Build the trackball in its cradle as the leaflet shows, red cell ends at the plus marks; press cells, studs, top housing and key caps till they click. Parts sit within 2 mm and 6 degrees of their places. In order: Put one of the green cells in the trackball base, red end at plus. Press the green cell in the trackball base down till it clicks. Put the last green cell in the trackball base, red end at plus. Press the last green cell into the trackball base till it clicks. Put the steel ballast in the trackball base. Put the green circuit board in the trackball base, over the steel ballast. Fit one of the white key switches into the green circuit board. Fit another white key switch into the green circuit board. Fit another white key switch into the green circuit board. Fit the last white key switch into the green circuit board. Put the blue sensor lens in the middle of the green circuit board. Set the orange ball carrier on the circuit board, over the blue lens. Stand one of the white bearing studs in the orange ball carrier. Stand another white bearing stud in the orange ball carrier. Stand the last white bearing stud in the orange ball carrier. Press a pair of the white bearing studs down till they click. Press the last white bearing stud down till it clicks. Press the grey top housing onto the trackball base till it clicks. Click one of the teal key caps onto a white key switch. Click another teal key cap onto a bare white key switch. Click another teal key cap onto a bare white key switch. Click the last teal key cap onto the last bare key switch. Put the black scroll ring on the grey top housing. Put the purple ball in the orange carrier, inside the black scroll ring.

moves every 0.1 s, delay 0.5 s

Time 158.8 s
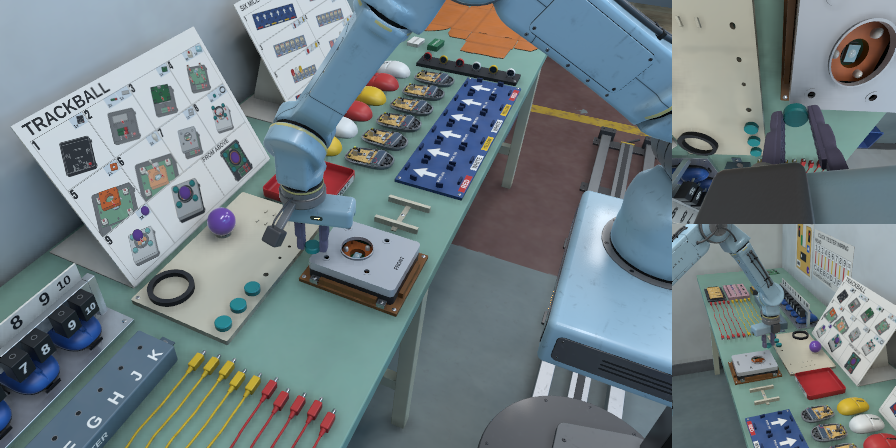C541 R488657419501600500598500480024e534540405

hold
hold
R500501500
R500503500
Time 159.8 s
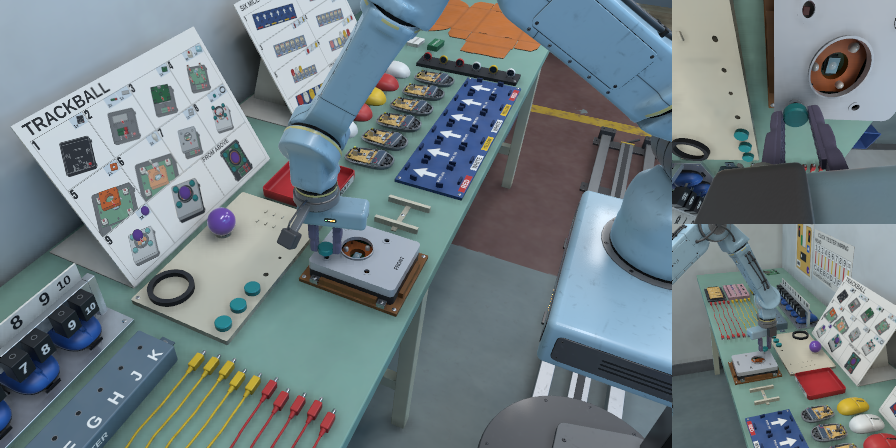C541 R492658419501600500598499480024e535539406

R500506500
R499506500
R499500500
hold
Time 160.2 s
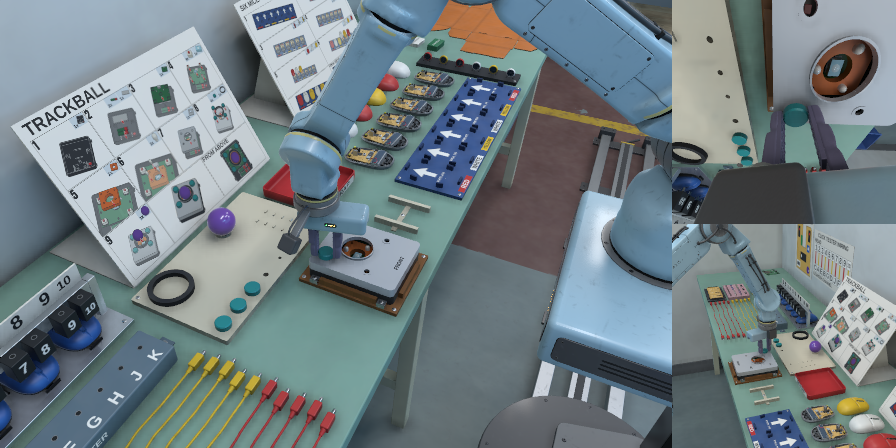C541 R492661419501600500598499480024e534541406

hold
hold
hold
hold
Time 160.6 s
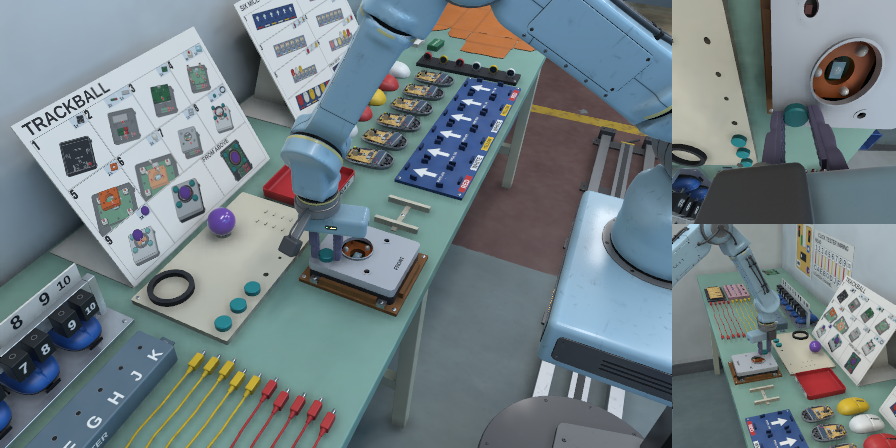C541 R492662419501600500598499480024e533541407

R499500500500500500510
R499500500500500500505
hold
hold
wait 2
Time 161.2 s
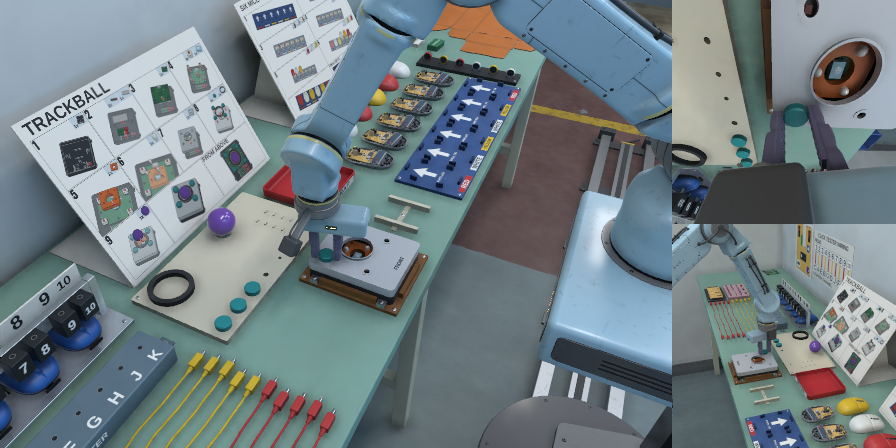C541 R492662419501600500598499480024e534541406

hold
R500500501
R500496501
R499490500
R495486498
R488486496500500500504
R473493491
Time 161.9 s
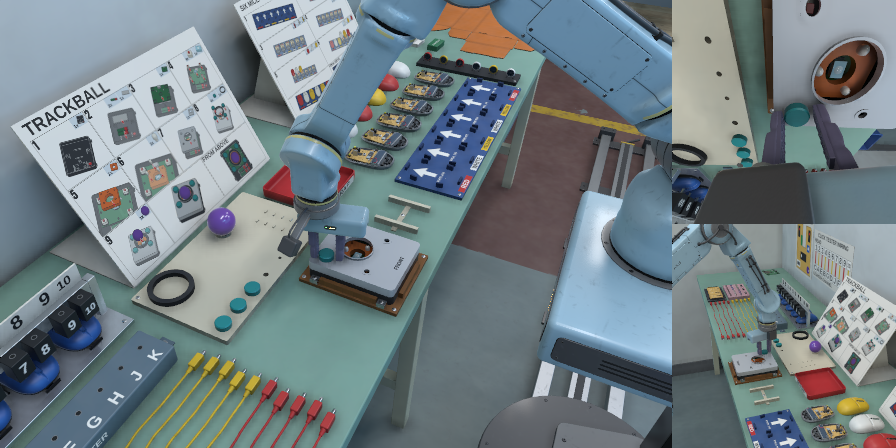C541 R492662419501600500598499480029e534541406

R458503485
R451510482
R452513483
R460515486
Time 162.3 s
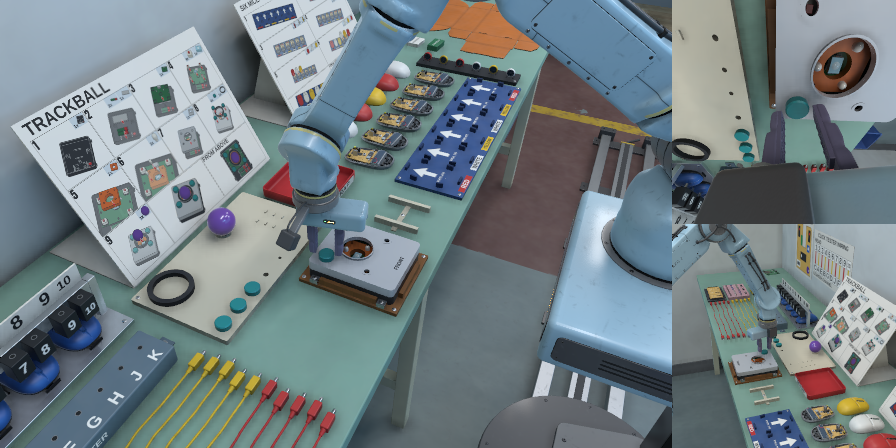C541 R491658419501600500598499480029e535539406

R469517489
R483513494
R495507499
hold
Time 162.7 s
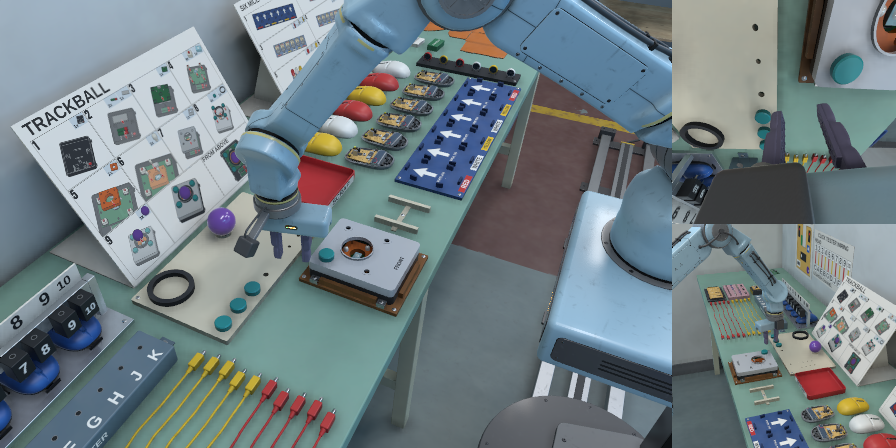C541 R475658413501600500598499480033e529547401

R500501500
hold
hold
R500506501
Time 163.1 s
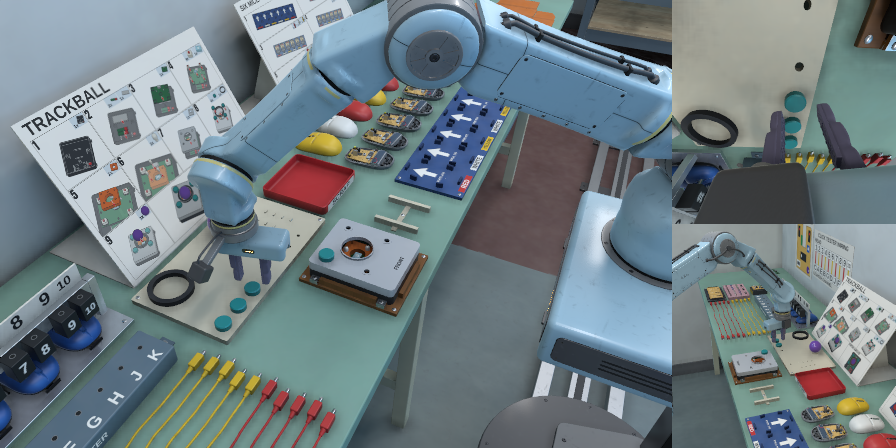C541 R462664409501600500598499480033e523560398

R500511501501500500500
R500512500
R501509499
R501506500
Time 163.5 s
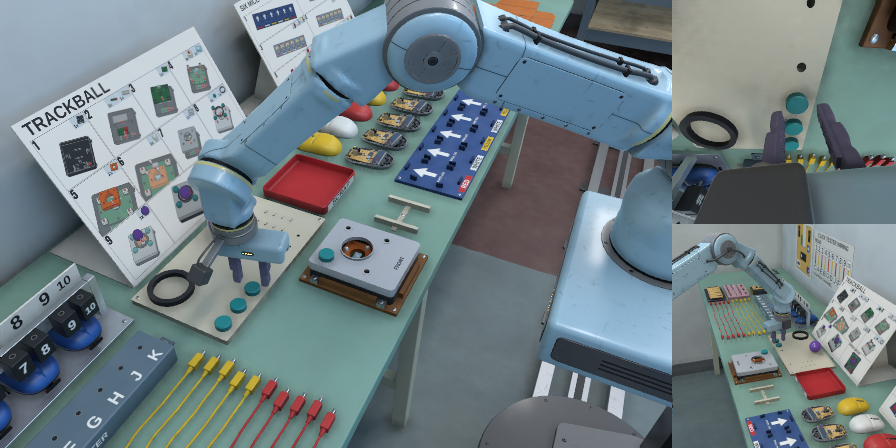C541 R461665409501600500598499480033e523561398

R501503500
R501500500
hold
hold
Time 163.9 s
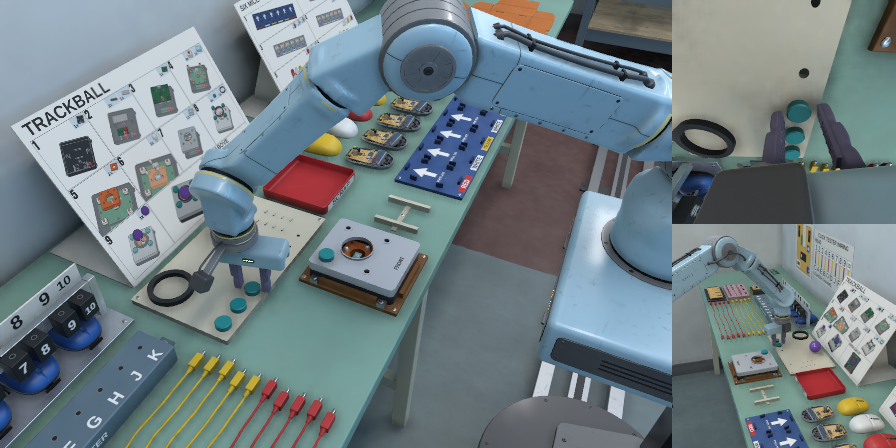C541 R462669409501600501598500480033e522563398

R500500500500500500486
hold
hold
hold
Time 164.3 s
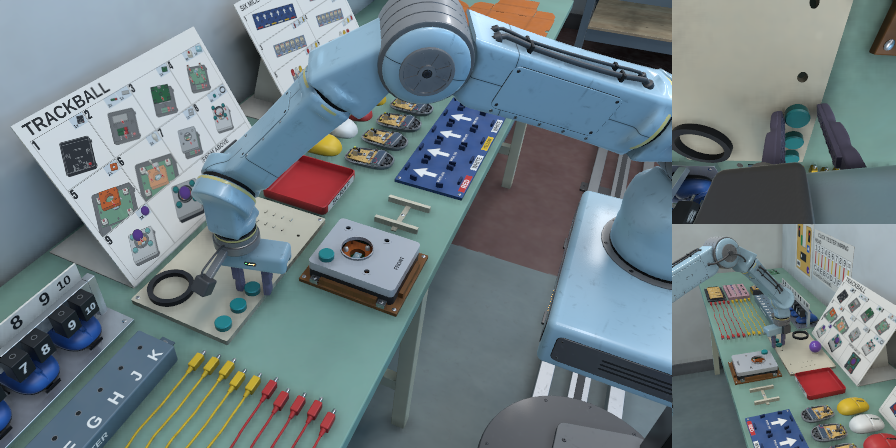C541 R462670409501600501598499480033e522564398

hold
R500500500500500500492
hold
hold
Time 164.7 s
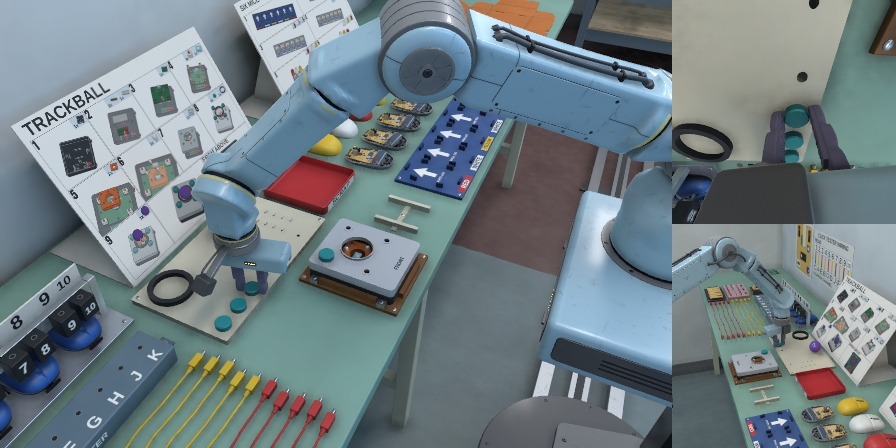C541 R462670409501600501598499480025e522564398

R500495500
R501489500
R508481501
R518476501
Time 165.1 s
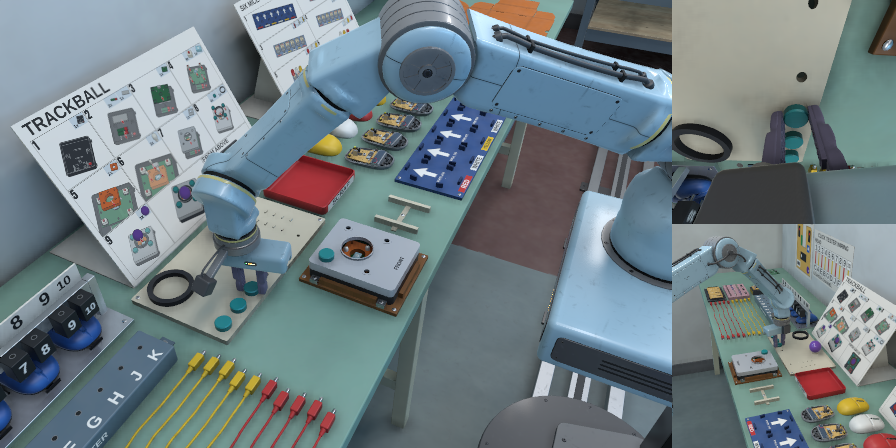C541 R462670409501600501598499480024e522564398

R534477502
R548482502
R554488502
R554492502
R555494503
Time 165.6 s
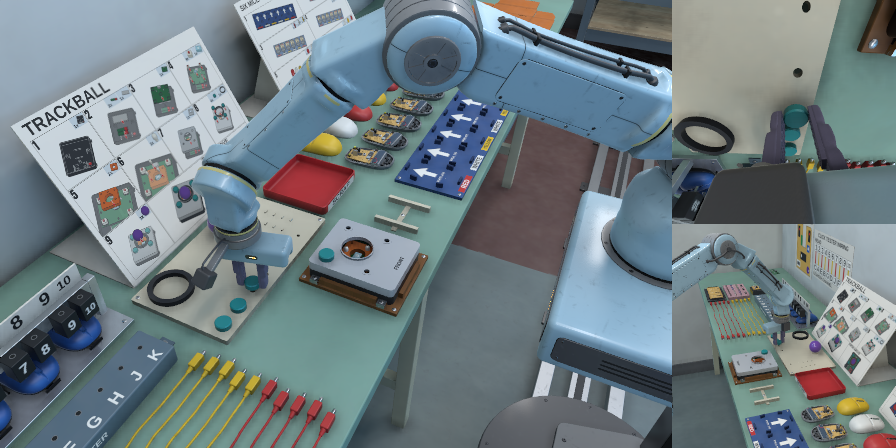C541 R463665409501600501598500480024e523560398

R553495503
R543501503
R531506502
R516507501
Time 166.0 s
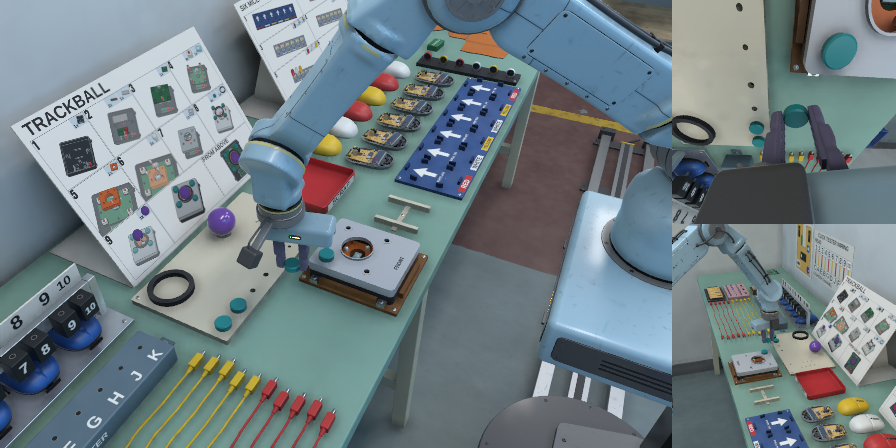C541 R482657410500600501598500480024e532543398

R505504500
R500503500
R500502500
hold
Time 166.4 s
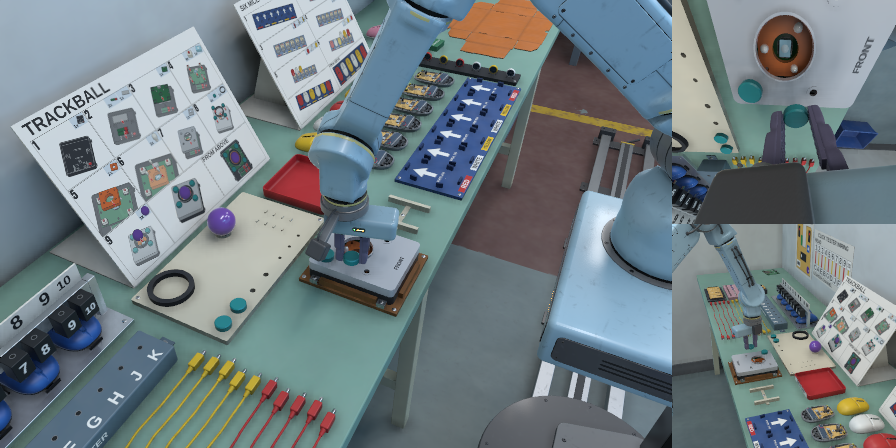C541 R504656411500600501598500480024e540532400

hold
hold
R500501500
R500503500
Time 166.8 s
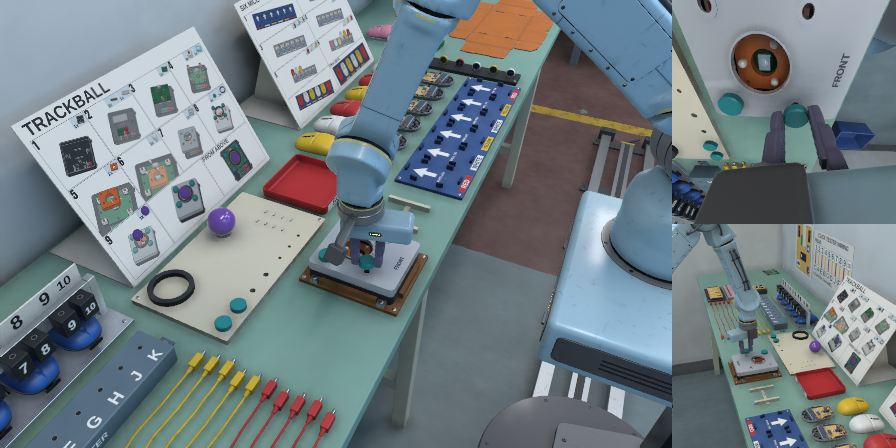C541 R508658411501600501598499480024e540532401

R500505500
R500505500
R500505500
R500506500
R499506500
R499506500
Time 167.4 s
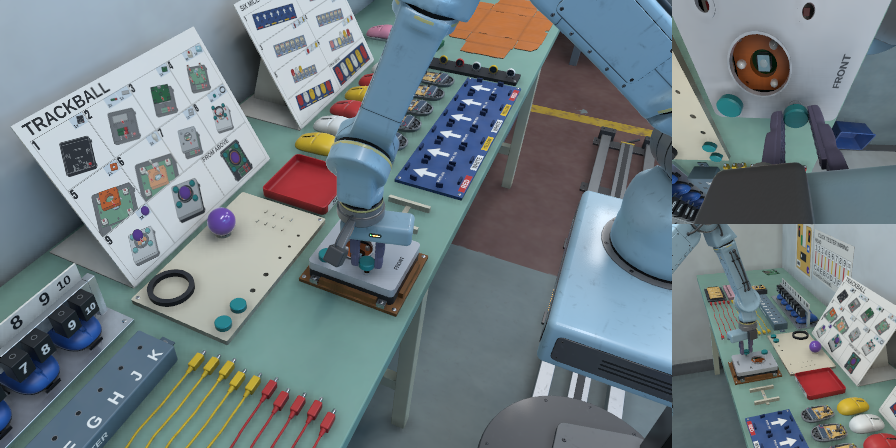C541 R508659411501600501598499480024e540533401

R500506500
R499500500
hold
hold
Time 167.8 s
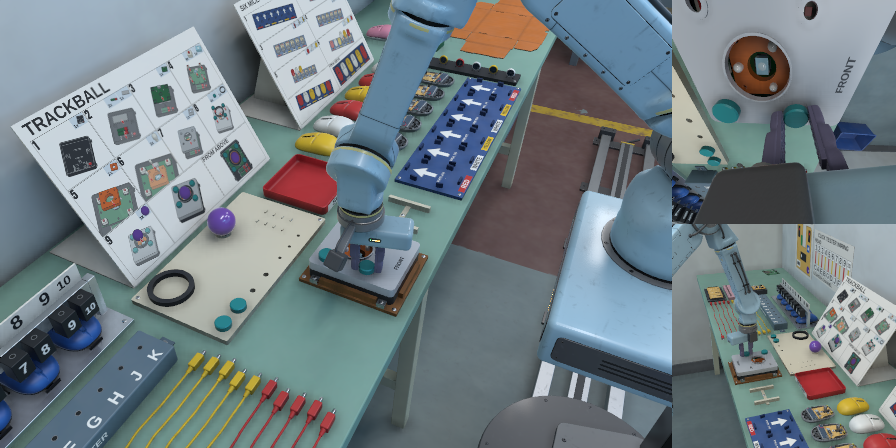C541 R508661411501600501598499480024e538534401

hold
hold
hold
R499500500500500500510
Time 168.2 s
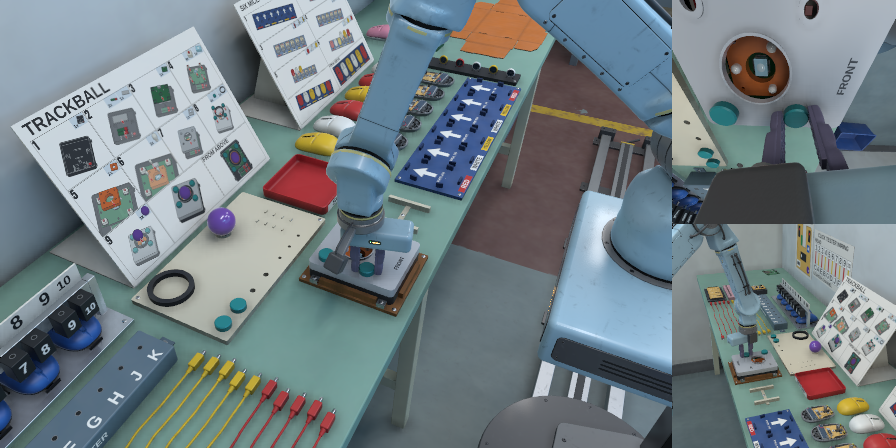C541 R508662411501600501598499480024e538535402

R499500500501500500505
R500500500
hold
hold
hold
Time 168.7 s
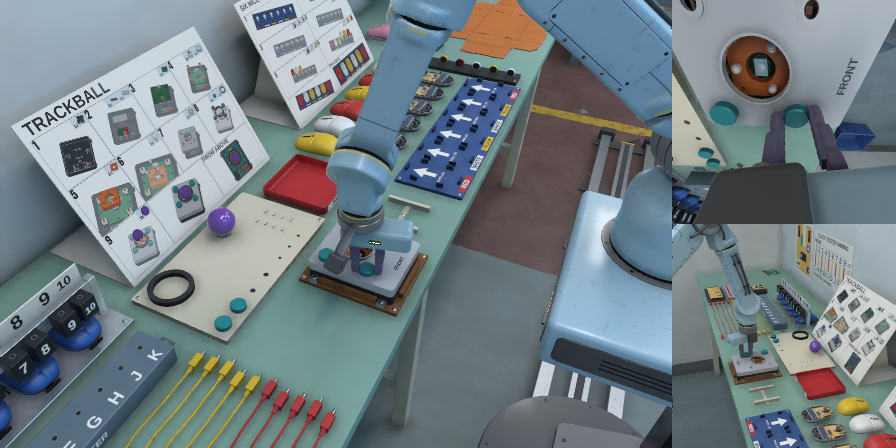C541 R508662411501600501598499480024e538535401

hold
hold
hold
R499499500499500500500
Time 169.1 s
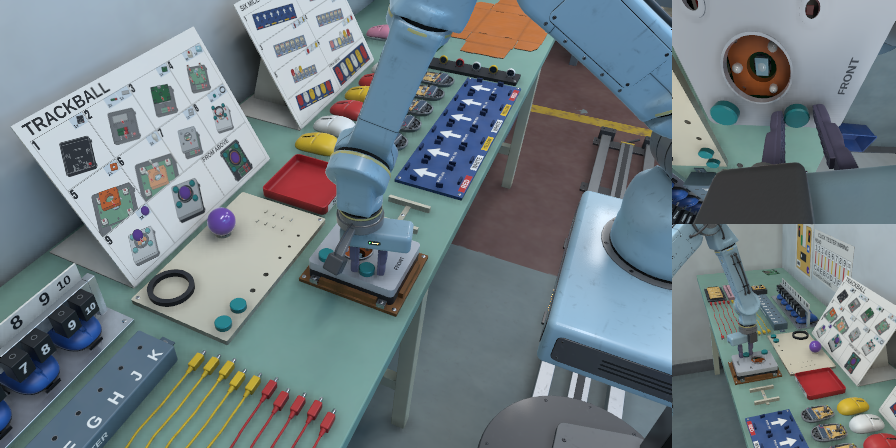C541 R508662411501600502598499480029e538535401

R499495500
R499489501
R495481499
R487477497500500500504
R468487493
R450501489
R440510487
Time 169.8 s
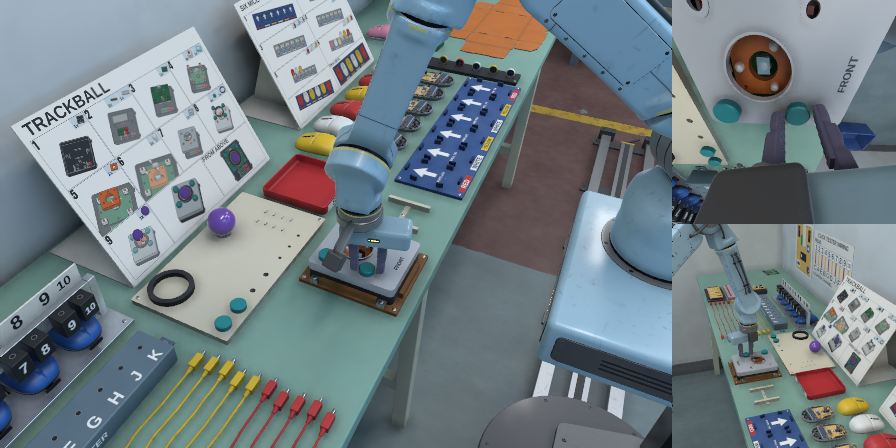C541 R508660411501600501598499480029e538534401

R439513486
R439514486500499501500
R440516487
R448515489
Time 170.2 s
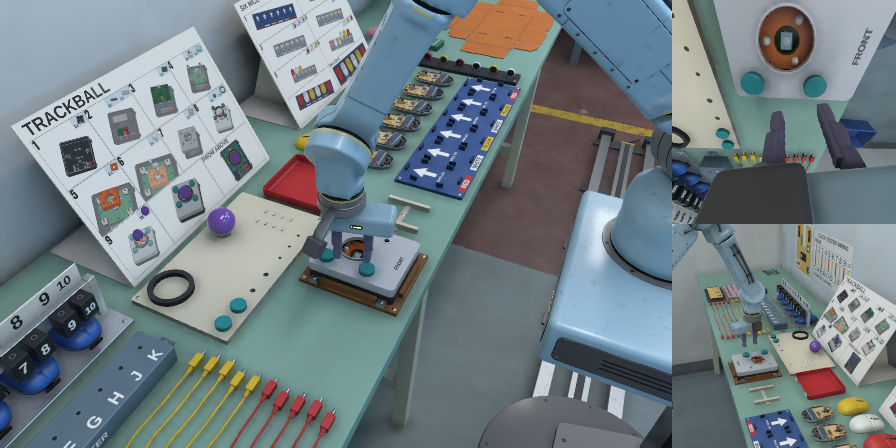C541 R498653409501600501598499480033e541532398

R459514490
R477510494
R492506498
R499502501
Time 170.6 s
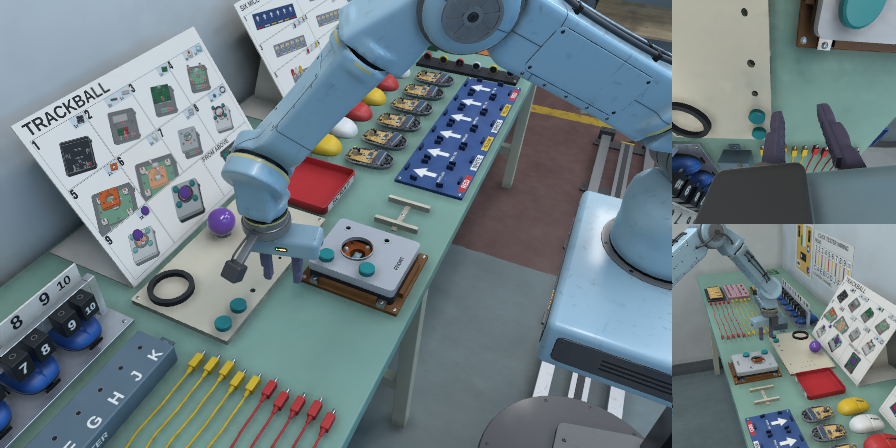C541 R471659403501600501598499481033e530548393

R500501501
R500501500
hold
hold
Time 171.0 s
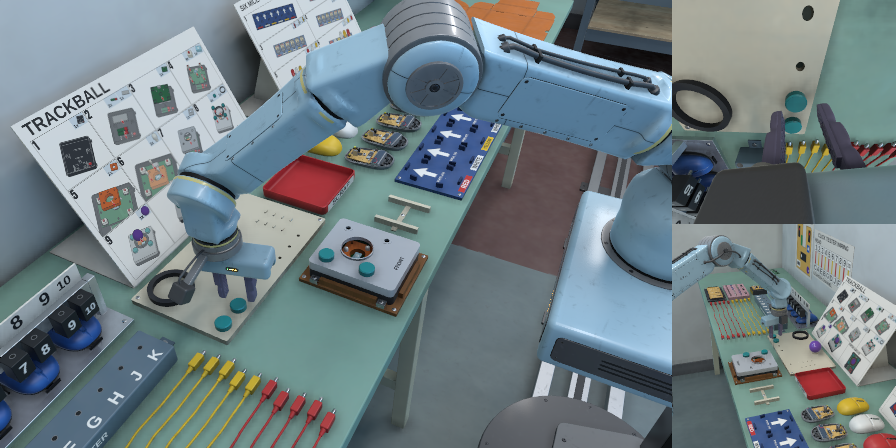C541 R457664400501600501598499481033e522564391

R500506500
R500511500
R500512500
R500510500
R501506500
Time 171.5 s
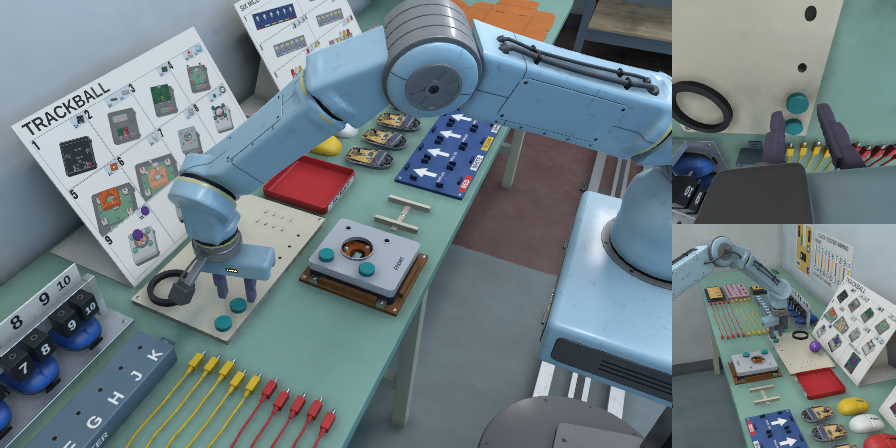C541 R457665400500600501598500481033e522565391

R502502500
hold
hold
R500500500499500500486
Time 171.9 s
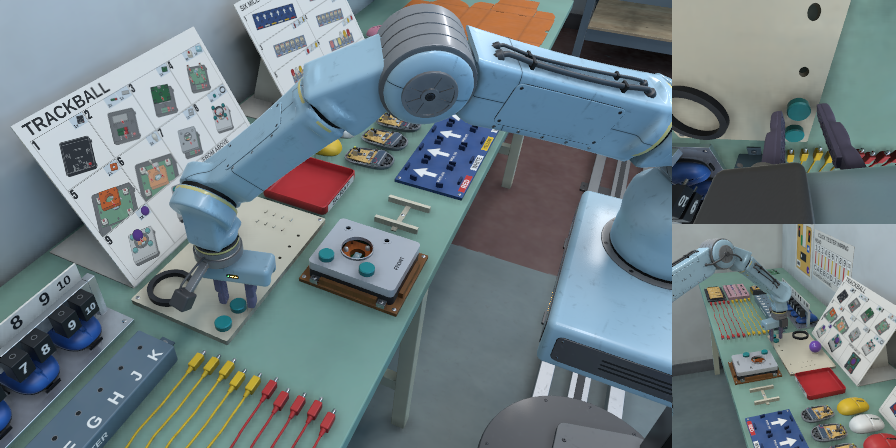C541 R457668400501600501598500481033e521567391

hold
hold
hold
hold
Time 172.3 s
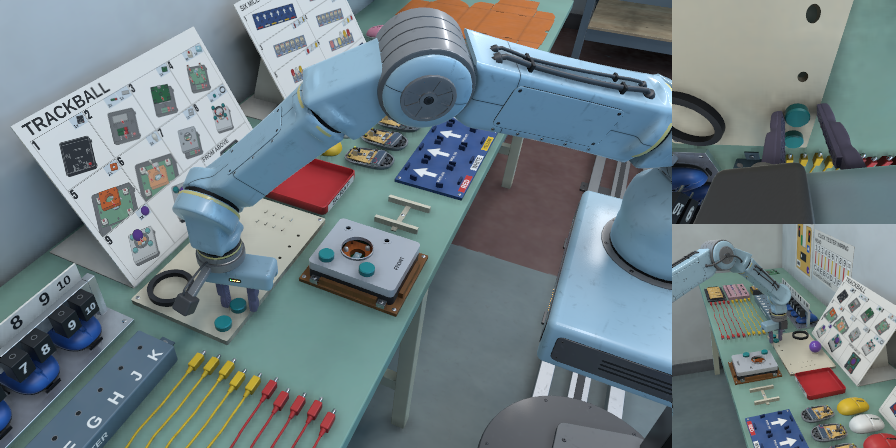C541 R457670400500600501598500481033e521568391

R499500500500500500492
hold
hold
R499494500
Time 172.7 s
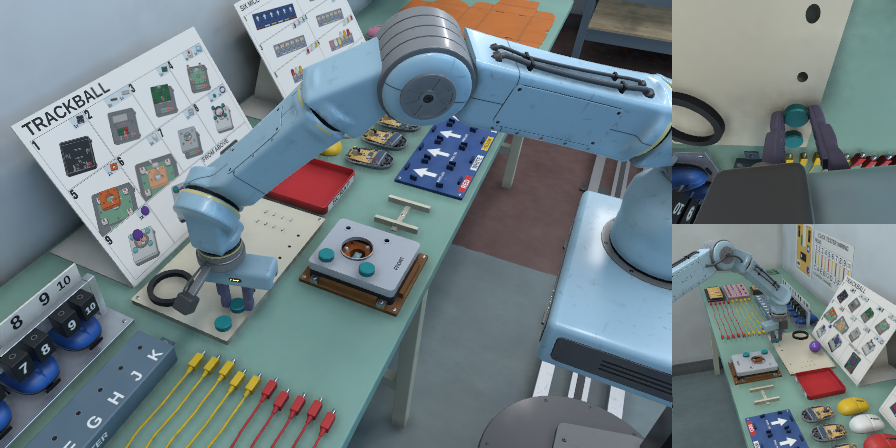C541 R457670400501600500598499481025e521568392

R500488501
R504479505
R511475510
R525476521
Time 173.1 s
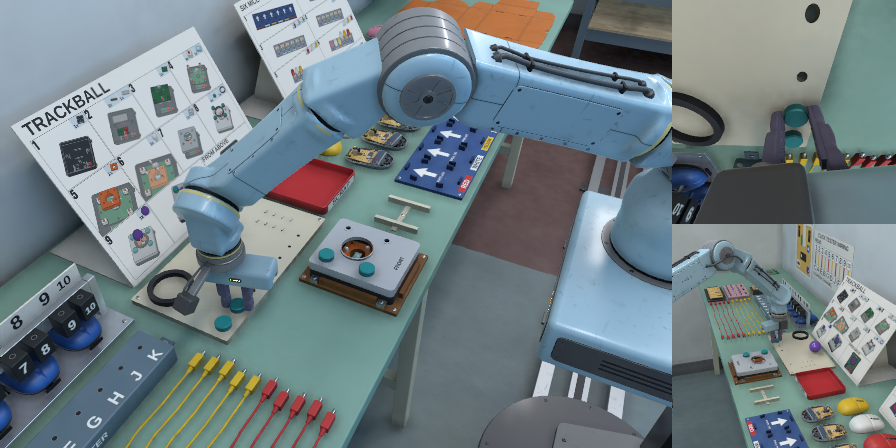C541 R458670400501600500598499481024e521568392

R536481531
R542487536500501500500
R543493536
R542496535e516475527
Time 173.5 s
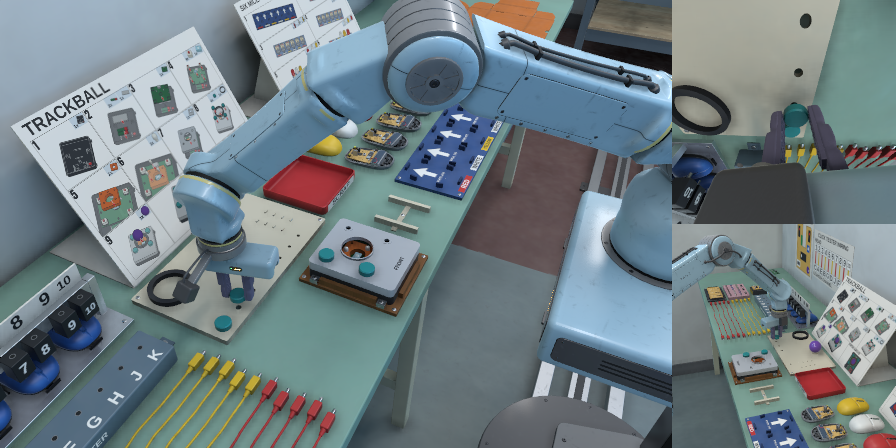C541 R459663401500600500598500481024e522564392

R542497537
R542497537
R541498535
R534502528
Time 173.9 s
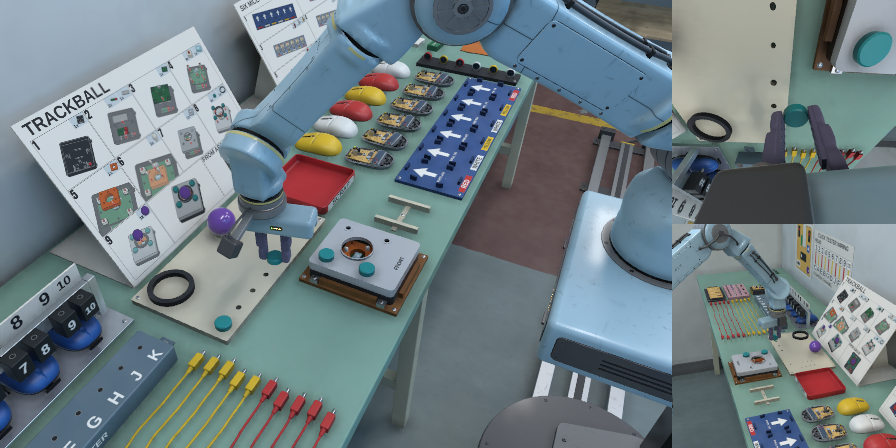C541 R474656415500600500598500480024e529548399

R524507520
R512508510500501499500
R504505503
R500503501
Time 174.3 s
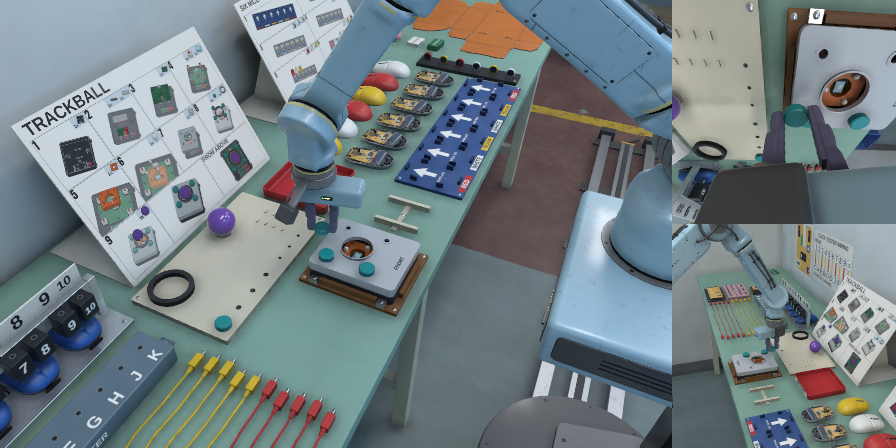C541 R493655430500600500598500480024e536538411

hold
hold
hold
hold
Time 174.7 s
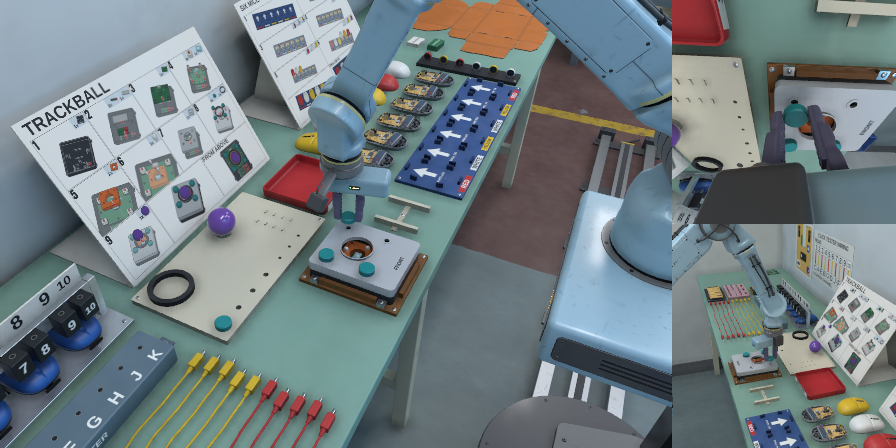C541 R501657438501600500598499479024e539536418

R500502499
R500504499
R500505499
R500505500
R500506500
R500506500
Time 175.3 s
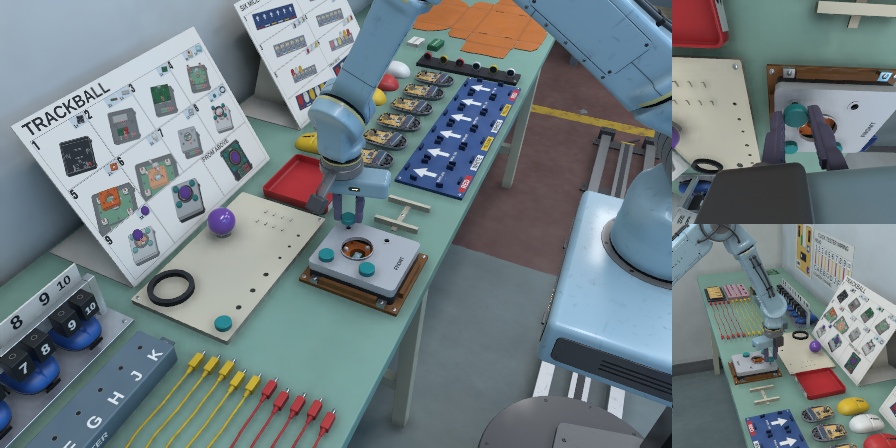C541 R501657438501600500598499479024e539536418

R500506500
R500506500
R500506500
R500507500
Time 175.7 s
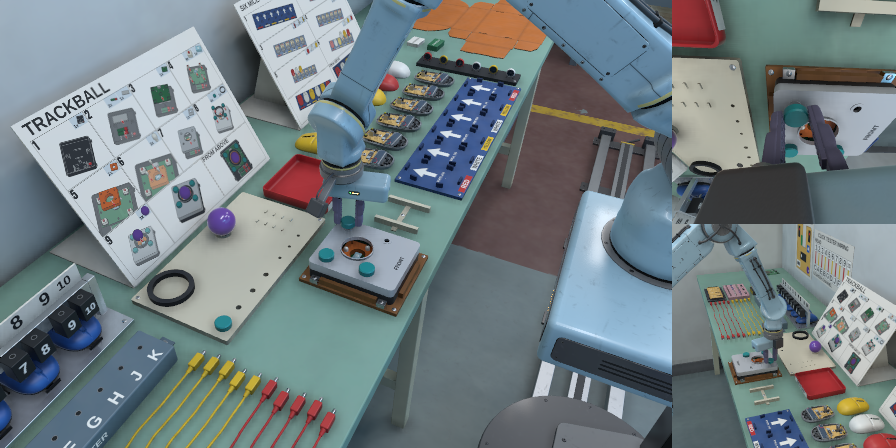C541 R501659437501600500598499479024e538537419

R499500500
hold
hold
hold
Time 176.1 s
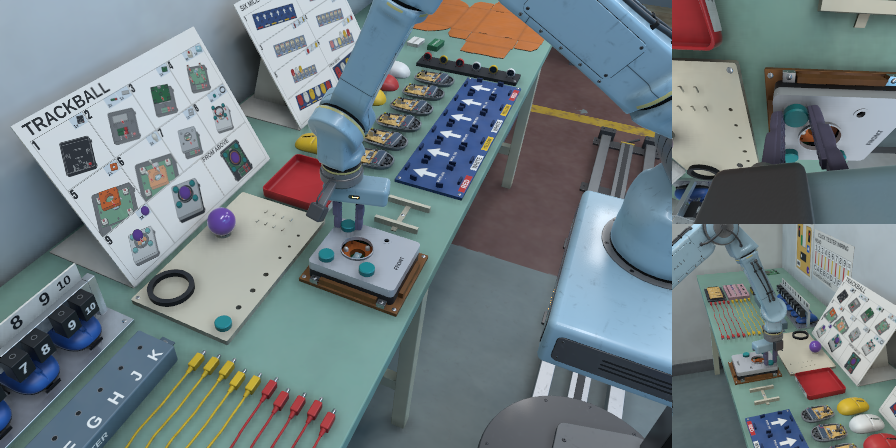C541 R501661437501600500598499479024e537539419

hold
hold
R499500500500500501510
R499500500500500501505
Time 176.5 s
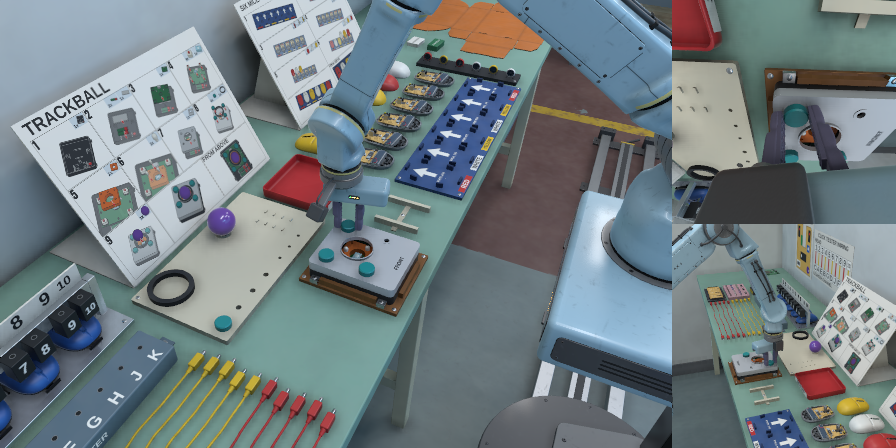C541 R501661438501600500598499479024e537539419

R500500500500500500500
hold
hold
hold
R499500500
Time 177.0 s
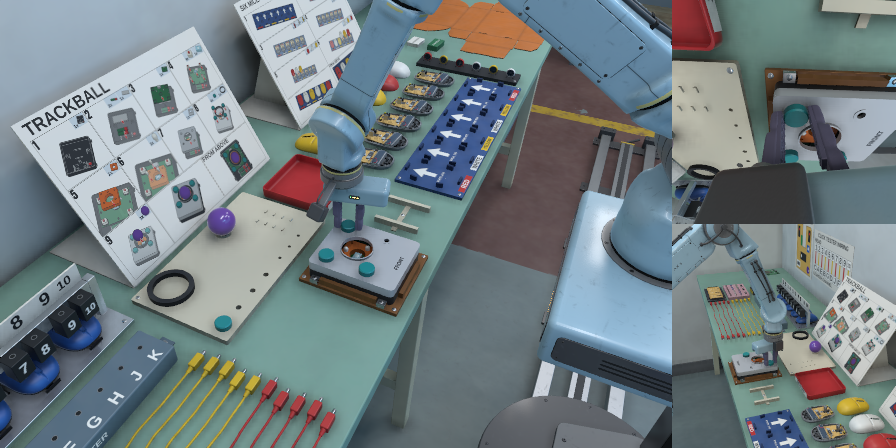C541 R501661438500600500598500479027e537539419

R499499500
R499495500
R499490500
R497483497
R492480492500500500504
R479486480
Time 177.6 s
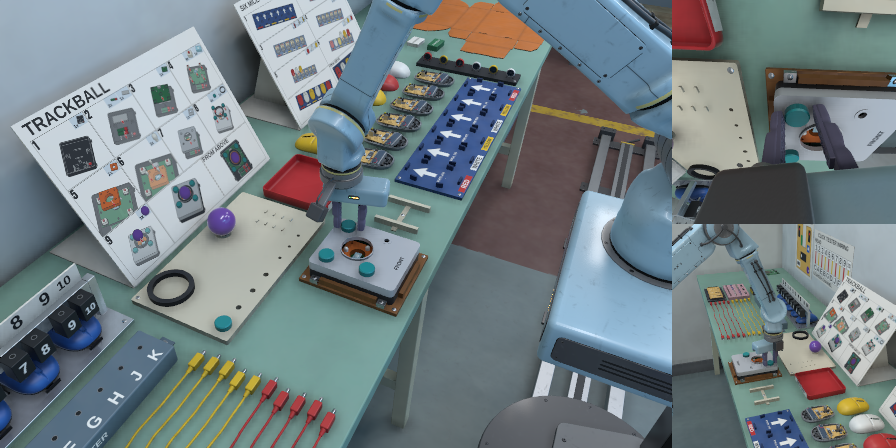C541 R501661438500600500598500479029e537539419

R466496468
R460503462
R460505461
R460506461
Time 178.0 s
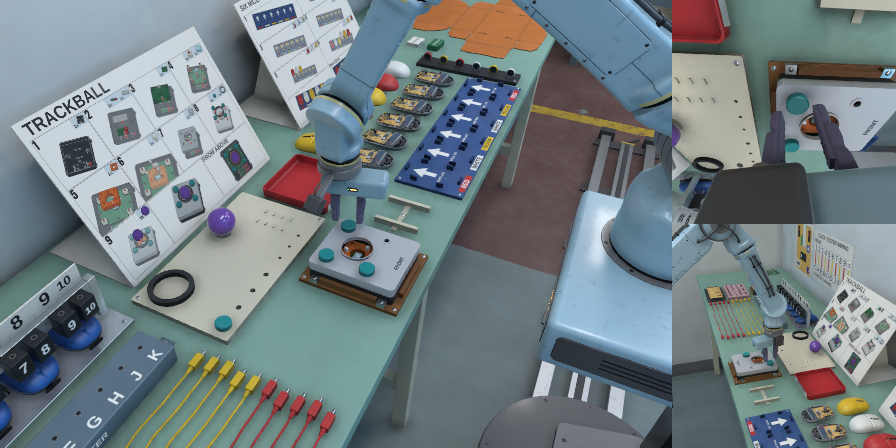C541 R500656437500600500598500479029e539536418

R459507460500499500500
R459506461
R459506461
R459507461
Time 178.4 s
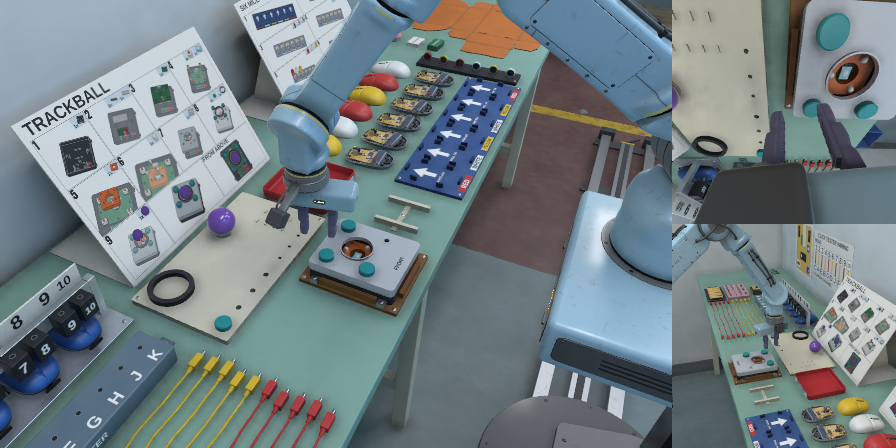C541 R486654423501600500598499479033e535539407

R461510462
R472514472
R483516483
R492512493
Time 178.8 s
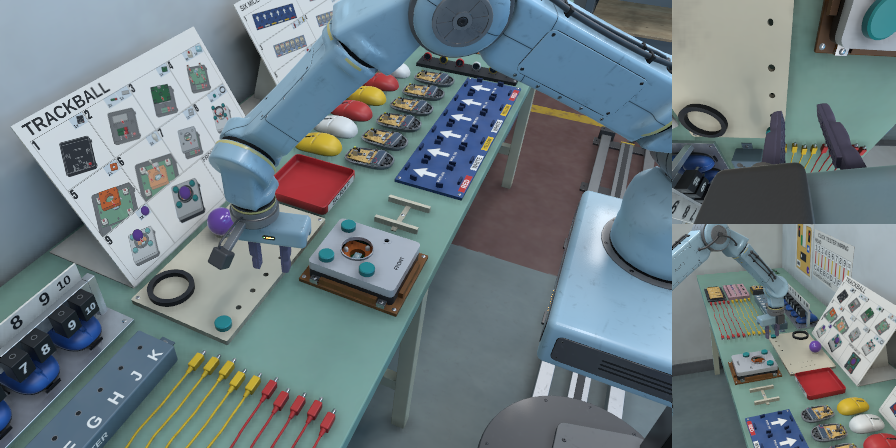C541 R468657406501600500598499480033e528550395

R497507499
hold
R500501500
hold
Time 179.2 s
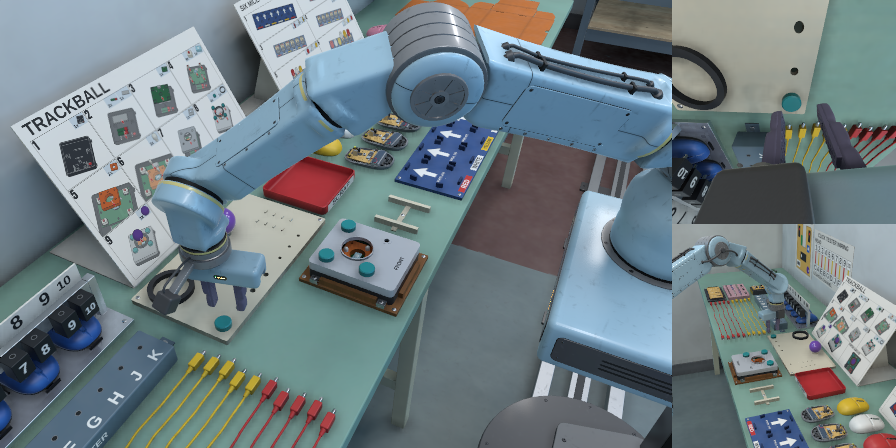C541 R454662392501600500598499480033e522565387

R500500500
hold
hold
R500506501
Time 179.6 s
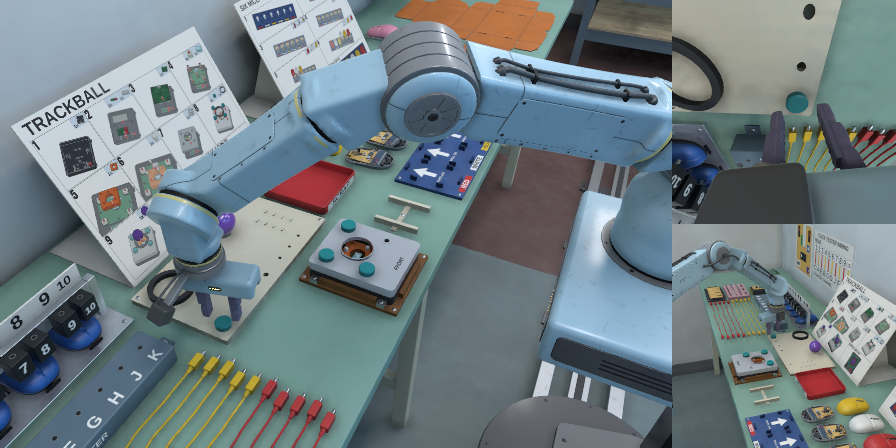C541 R452664391501600500598499480033e521569386

R500511501
R500512500
R500510500
R501506500
R501502500
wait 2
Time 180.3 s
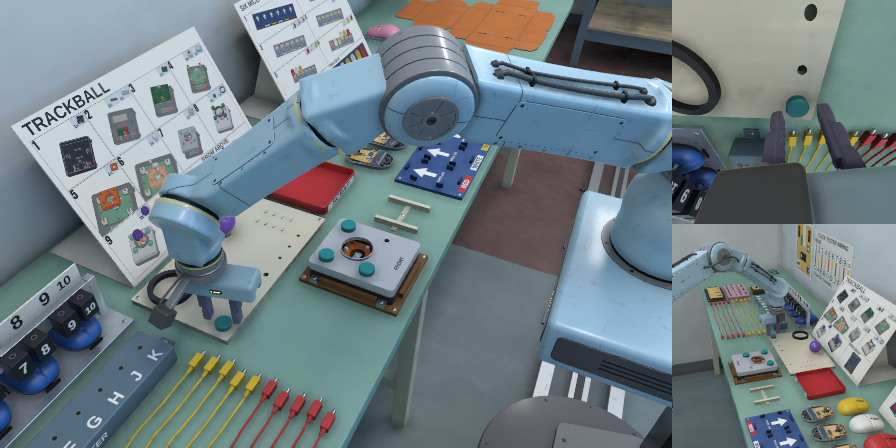C541 R452667391501600500598499480033e520571386

R500500500500500500486
hold
hold
hold
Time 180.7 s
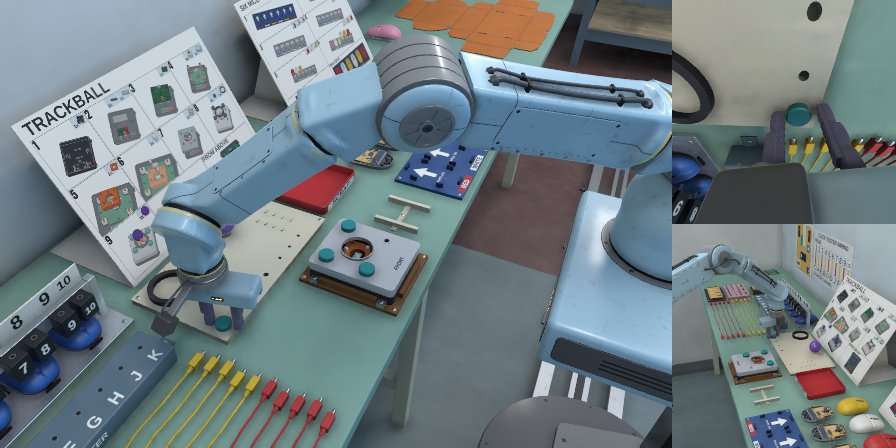C541 R453670391501600500598499480033e520573386

hold
R500500500500500501492
hold
hold
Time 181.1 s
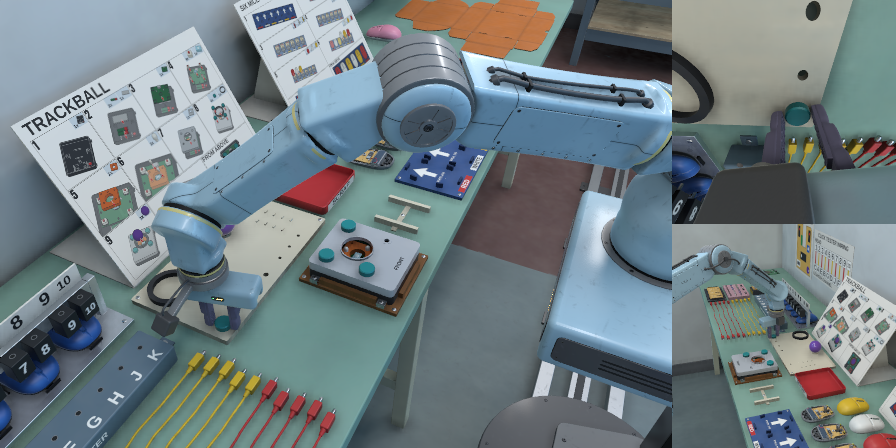C541 R453670391501600500598499480025e520572386

R500495501
R501488501
R505478504
R513471507
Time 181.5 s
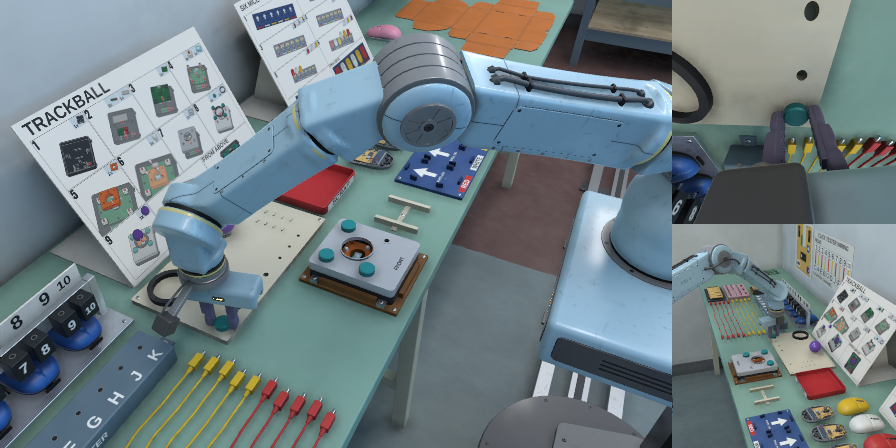C541 R453670391500600500598500480024e520572386

R528473516
R541479525
R549487530e520456520
R552493531
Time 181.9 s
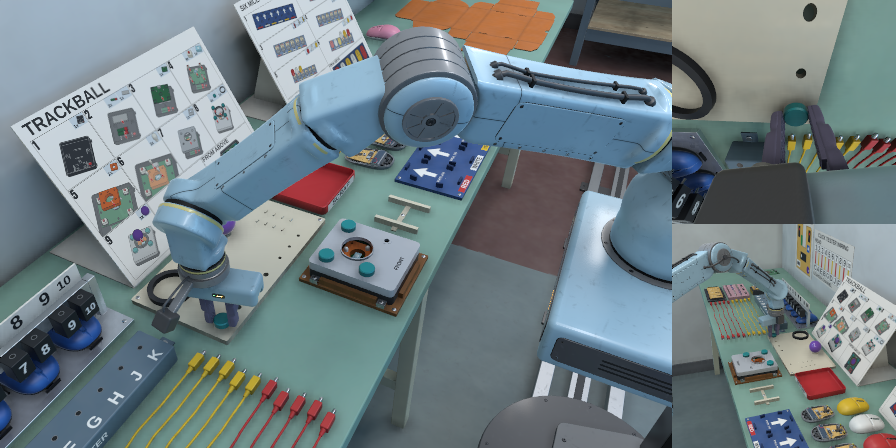C541 R453667391500600500598500480024e521570386

R554496531
R554497531
R553497532
R553497532
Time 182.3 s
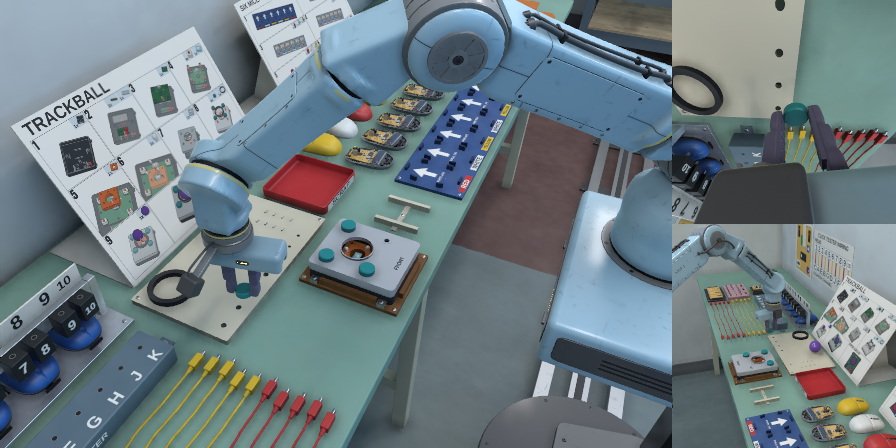C541 R464656398499600500598501480024e527553389

R553497532500500499500
R552498531
R541505524
R526512515
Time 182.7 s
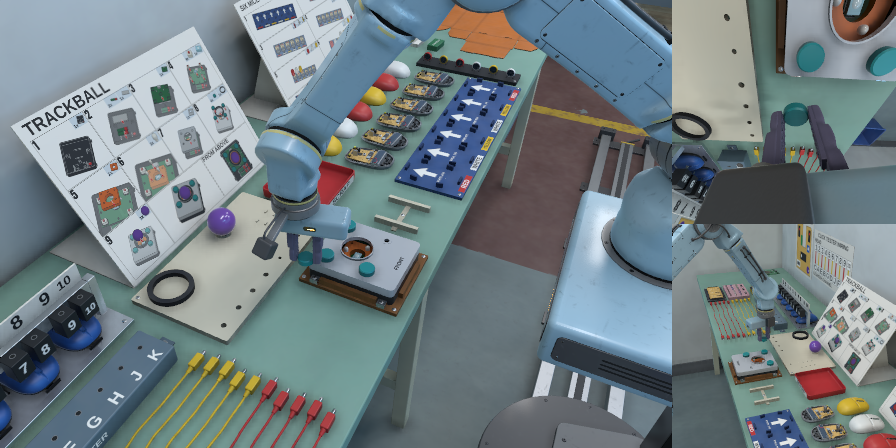C541 R487654411499600500598501480024e536538399

R512513507
R504508503
R500503500
hold
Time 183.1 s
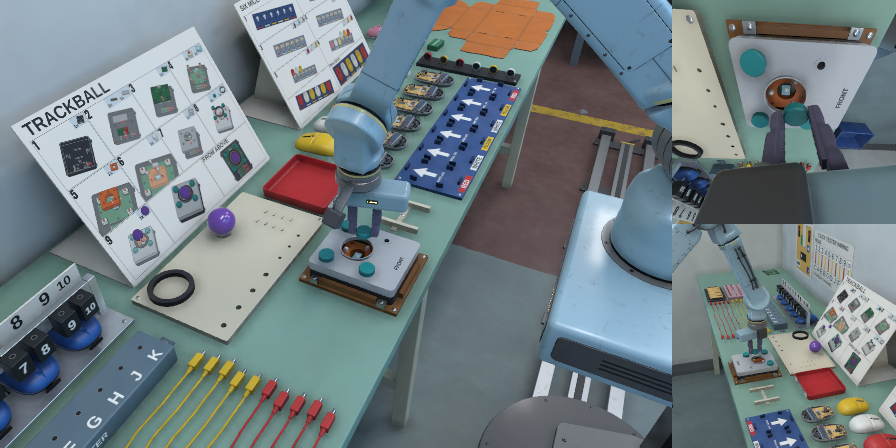C541 R510653425500600500598500480024e544528411

R500501500
hold
hold
hold
